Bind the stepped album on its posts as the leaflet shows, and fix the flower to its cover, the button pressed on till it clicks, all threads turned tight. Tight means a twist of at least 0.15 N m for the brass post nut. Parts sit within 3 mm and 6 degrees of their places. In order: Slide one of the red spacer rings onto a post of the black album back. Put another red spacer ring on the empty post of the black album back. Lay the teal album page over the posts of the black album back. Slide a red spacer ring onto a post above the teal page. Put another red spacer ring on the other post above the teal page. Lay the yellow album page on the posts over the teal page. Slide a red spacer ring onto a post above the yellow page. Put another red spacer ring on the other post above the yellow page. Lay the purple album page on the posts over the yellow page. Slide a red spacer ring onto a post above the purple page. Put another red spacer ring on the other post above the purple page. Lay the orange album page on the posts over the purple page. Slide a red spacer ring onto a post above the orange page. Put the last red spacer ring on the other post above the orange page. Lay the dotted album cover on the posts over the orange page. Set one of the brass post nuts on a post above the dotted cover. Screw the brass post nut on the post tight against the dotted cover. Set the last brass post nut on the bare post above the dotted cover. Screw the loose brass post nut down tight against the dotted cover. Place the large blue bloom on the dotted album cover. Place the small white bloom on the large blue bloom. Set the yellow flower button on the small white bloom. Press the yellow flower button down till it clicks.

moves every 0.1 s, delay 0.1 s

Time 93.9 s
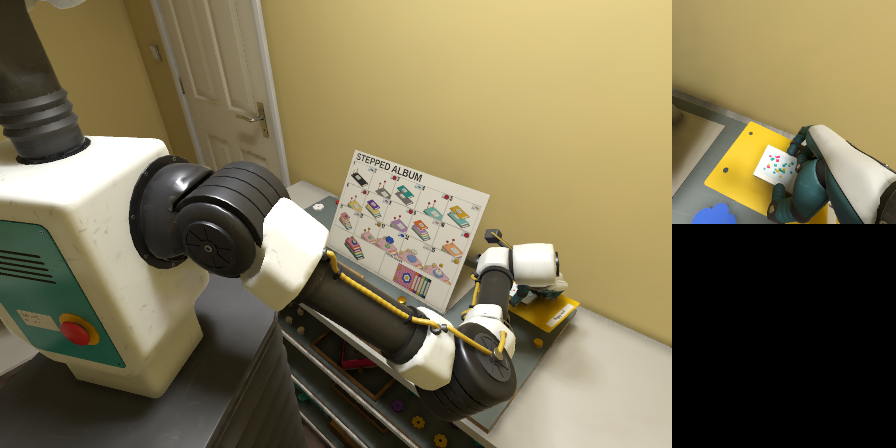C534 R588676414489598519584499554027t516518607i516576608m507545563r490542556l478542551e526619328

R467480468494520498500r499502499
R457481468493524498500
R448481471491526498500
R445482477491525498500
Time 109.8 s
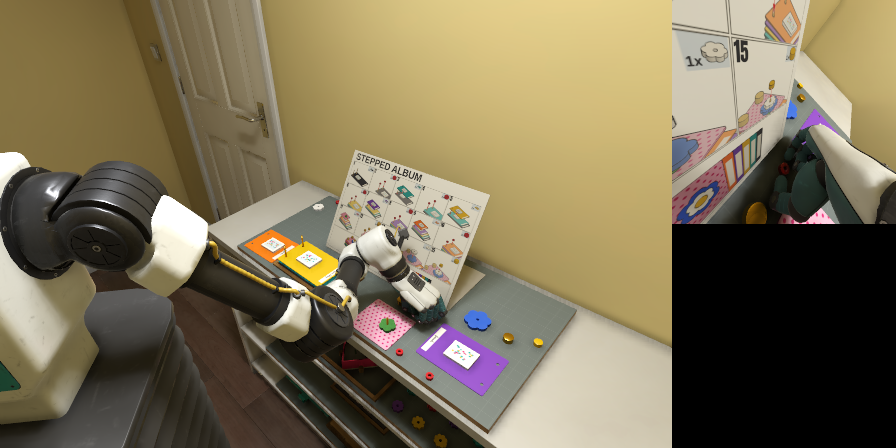C534 R533695421500600500585500448013t517527607i518566608m506544574r490540566l479539559e477630362

hold
Ri500501501
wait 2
Rt500505500i500496501
hold
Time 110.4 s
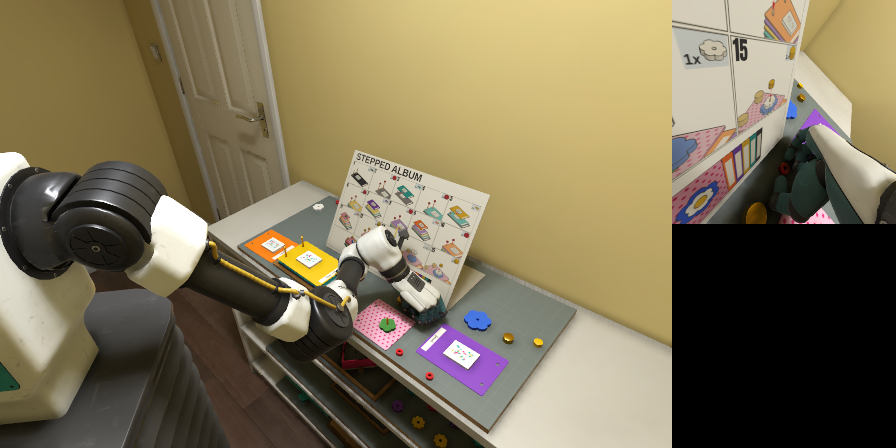C534 R533695421500600500585500448012t517527606i518566607m506544574r490540566l479539560e477630362

Ri500495500
R498500500t500502500i500495500
Ri501495500
Rt500498500i501495500
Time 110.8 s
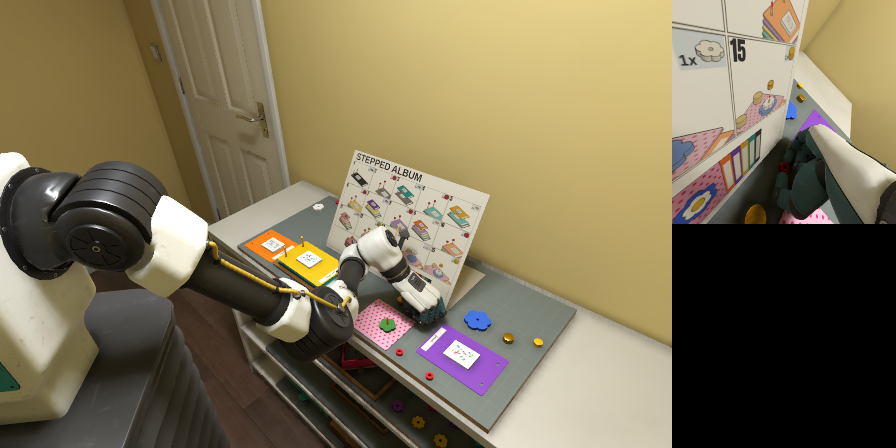C534 R534695420500600500585500448005t517532607i518562608m506544574r490540566l479539560e477630362

Rt500496500i501495500
Rt500500499i500499499
Rt500504498i500498498m500500497r500500497l500500498
Rt501505498l501500497
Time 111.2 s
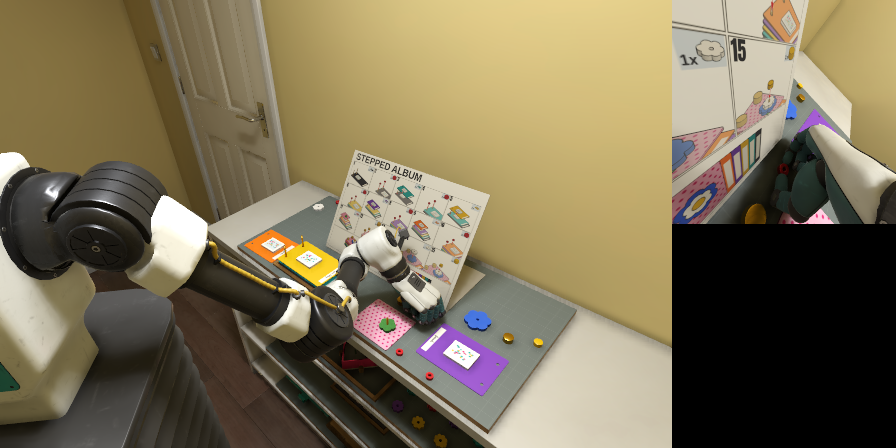C534 R534695420500600500585500448006t517530606i519559607m506544574r490540566l479539559e477630361

Ri500497499m500500497r500500497
Rt500502500m500500497r500500497l501501497
Rm500500497r500500497
Rm500500497r500500497l500500498
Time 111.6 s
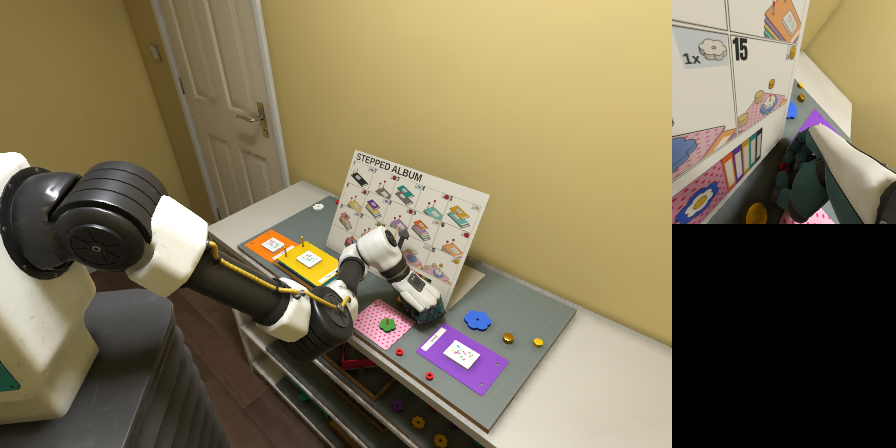C534 R534695420500600500585500448004t518533606i518560607m506544569r490540561l479540555e477630362

Rt500502499m500500497r500501498l500501498
R499498500
R499492500
R498485501i501496499m500501499r500501499
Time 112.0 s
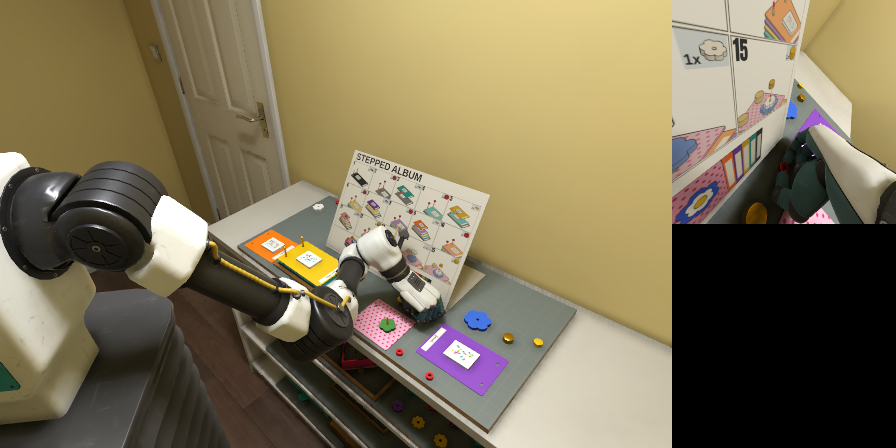C534 R533695421500600500585500448003t518533606i518560607m506544566r490541559l479541553e477630362

R493479505500498499500
R484479512500495499500
R473480522500492500500
R464483531500489500500
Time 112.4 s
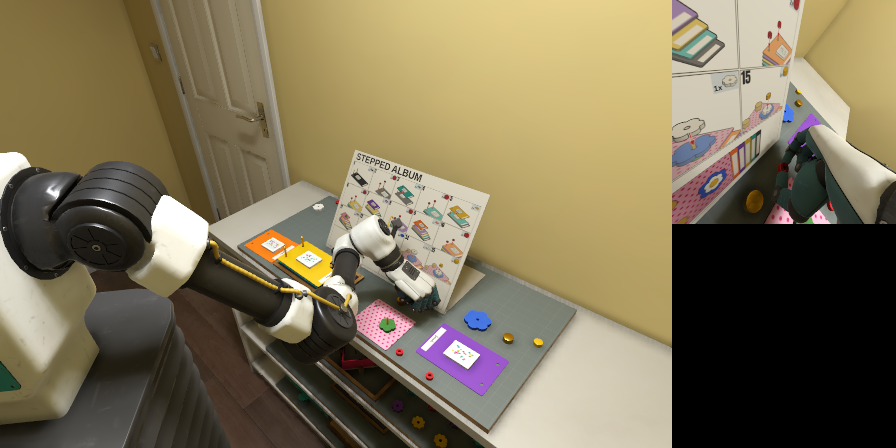C534 R528687426500600500589500454004t518533606i519559608m506545566r490541559l479541553e477630361

R457486537500485500500
R453489540500482500500
R452490540500481500500
R451491541500480500500
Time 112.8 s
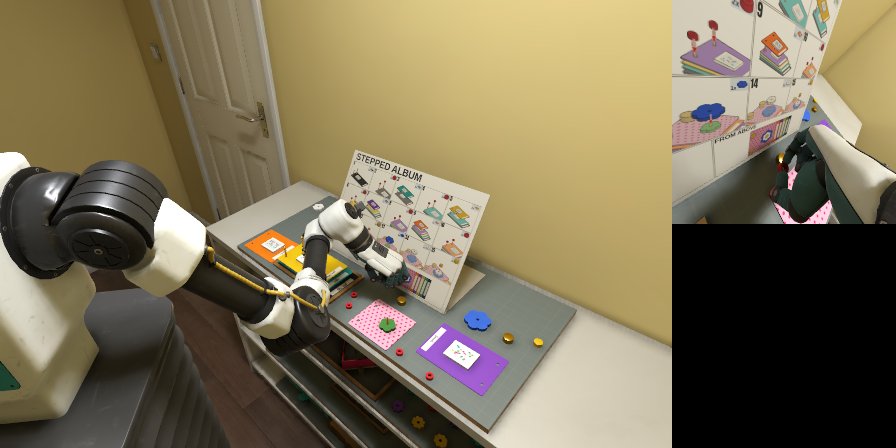C534 R512682440500600500596500473004t518533606i519559608m506545566r490541559l479541553e468634368

R452492541500479500500
R452493541500478500500
R451493541501478500500
R451493541501478500500
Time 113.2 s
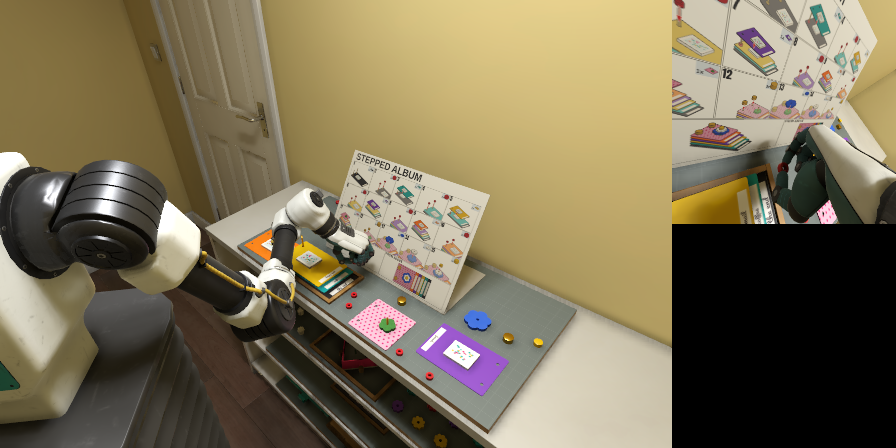C534 R491679461500600499600500507004t518533606i519559608m506545566r490541559l479541553e449637380

R452493540500479500500
R452493540500480500500
R455492537501483500500
R458492534501486500500
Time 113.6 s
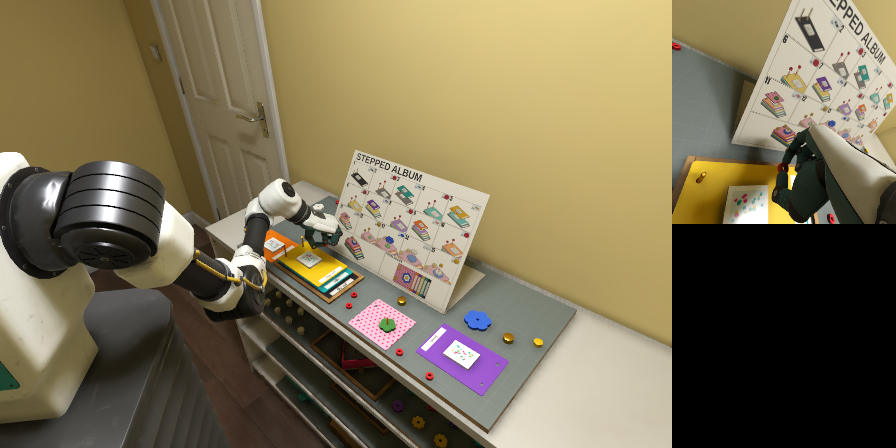C534 R474677477501600499595500532004t518533606i519559608m506545566r490541559l479541553e438635388

R464492529501489500500
R471494523500492501500
R479495517500494501500
R486495511501496500500
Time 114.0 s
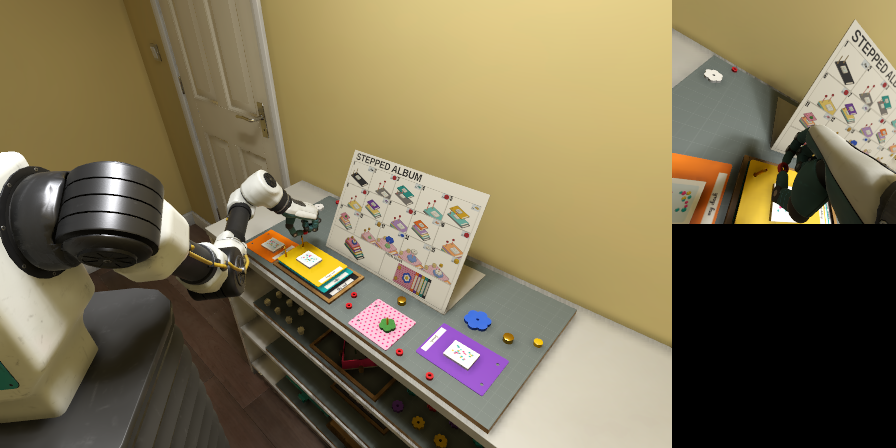C534 R460675490500600499589500547004t518533606i519559608m506545566r490541559l479541553e428629398

R493496504
R497498500
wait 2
R500499499
R500502499
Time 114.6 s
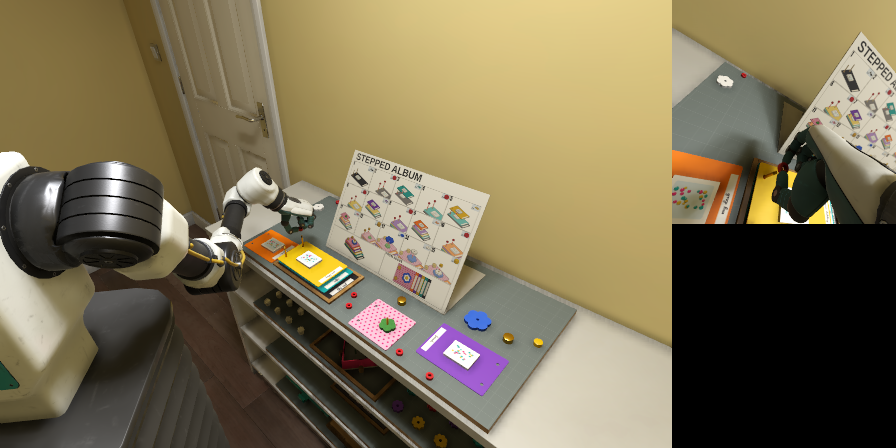C534 R458675491500600500588500548004t518533606i519559608m506545566r490541559l479541553e427628399

R500504498t499502500i500496498
R499504498
R499504498
R499504499
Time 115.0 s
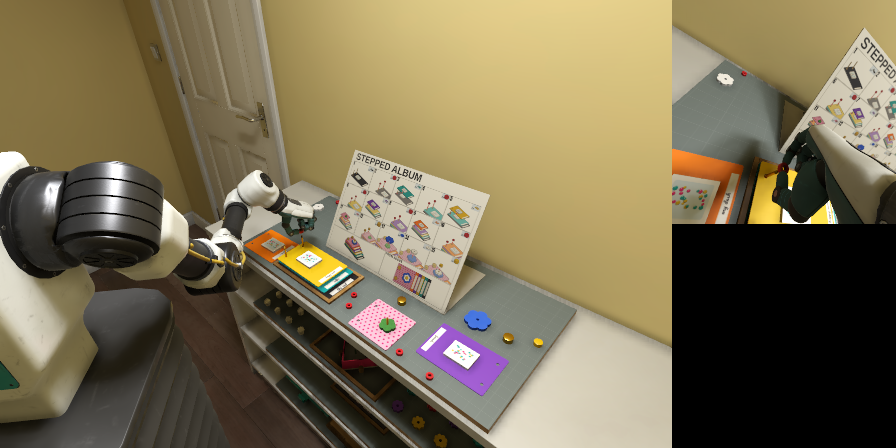C534 R459677491500600500588500548004t517533607i518559608m506545566r490541559l479541553e427629399

R499504499
R500504499
R500504499
R499504498
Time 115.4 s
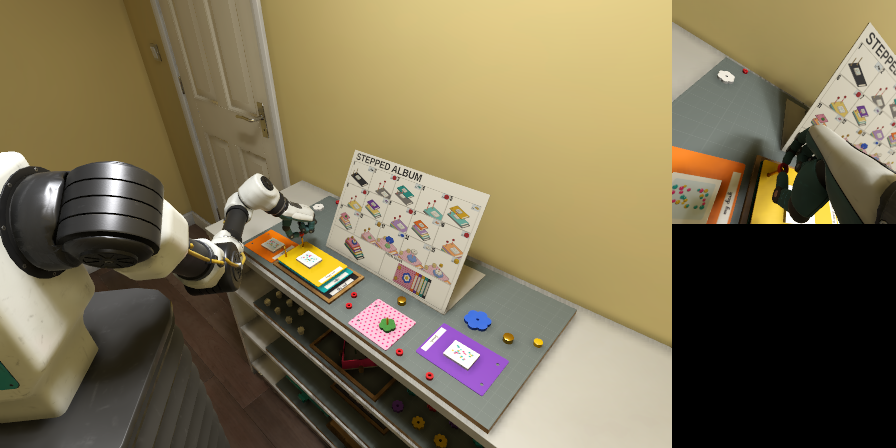C534 R459679491500600500588500548004t517533607i518559608m506545566r490541559l479541553e427629399

R499504499
R499504499
R499504499
R499504499
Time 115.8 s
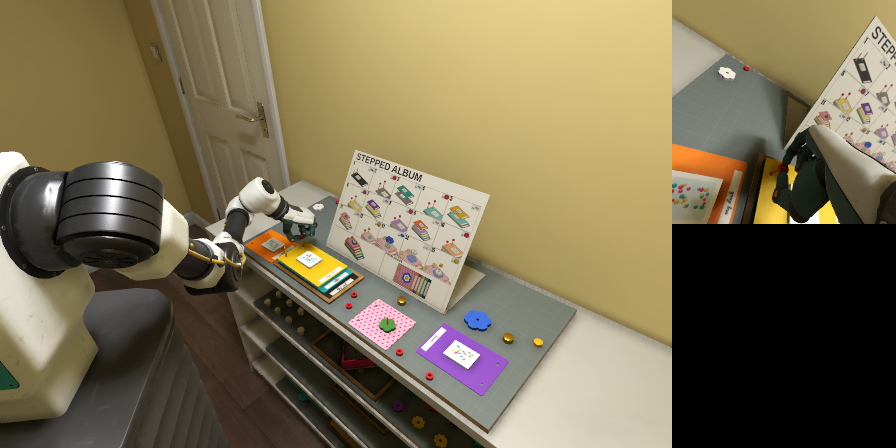C534 R459682491501600500588500548004t517533607i518559608m506545566r490541559l479541553e427629399

R499504499
R499503499
R499504499
R499504499
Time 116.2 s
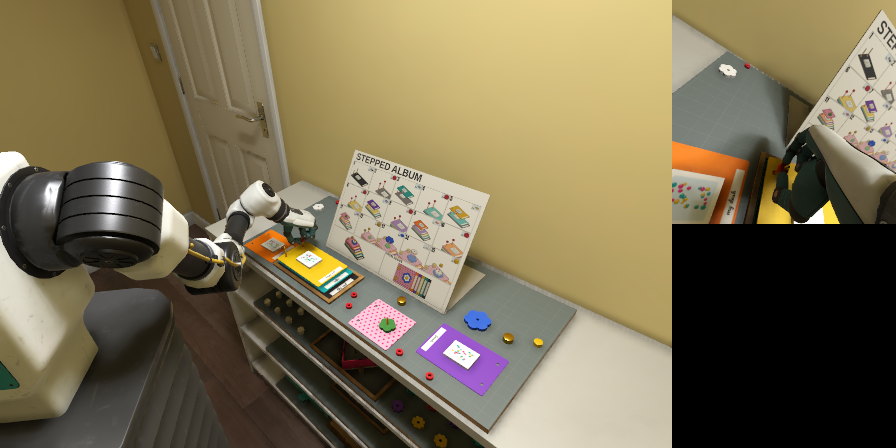C534 R459684491500600500588500548004t517533607i518559608m506545566r490541559l479541553e427628399

R499504499
R499504499
R499504499
R500503499
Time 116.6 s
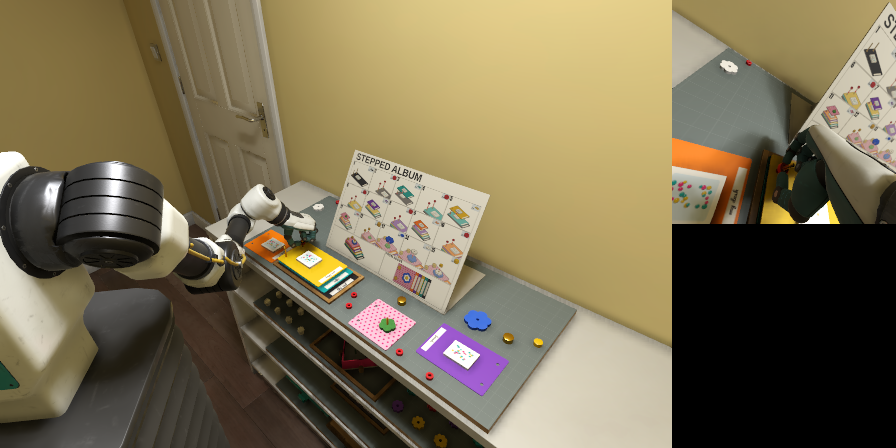C534 R458687491500600500588500548004t517533607i518559608m506545566r490541559l479541553e427628399

R500504499
R500504499
R499502499
R499500499
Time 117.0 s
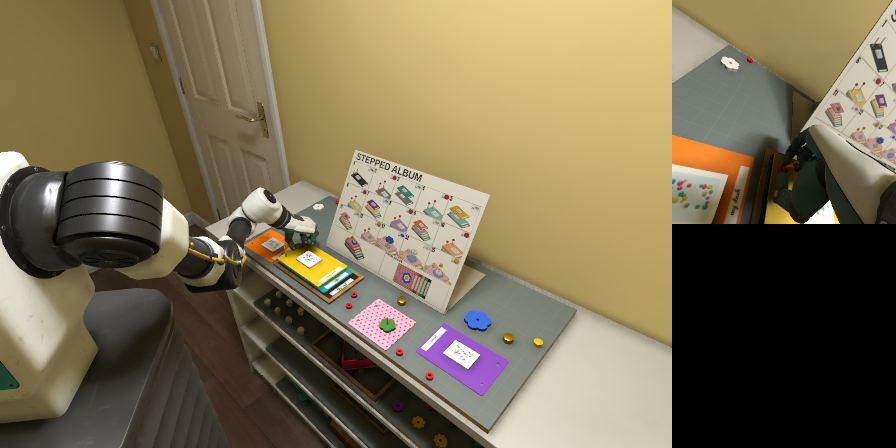C534 R459689491501600500588499548004t517533607i518559608m506545566r490541559l479541553e427628400

R499498499
hold
hold
hold
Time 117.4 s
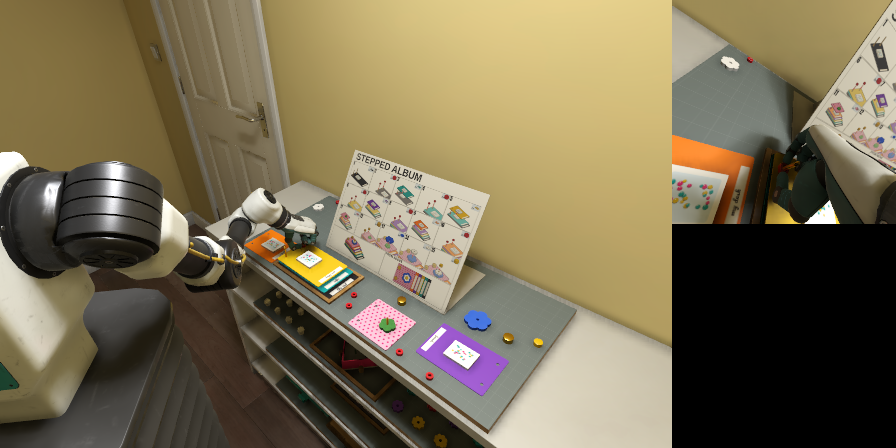C534 R459689491500600500588500548004t517533607i518559608m506545566r490541559l479541553e427628400

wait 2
Rt500501499i500497499
R499497499t500501500i500499500
Rt500498500i500502500
Rt500495501i500504499
Rt500496500i500504500
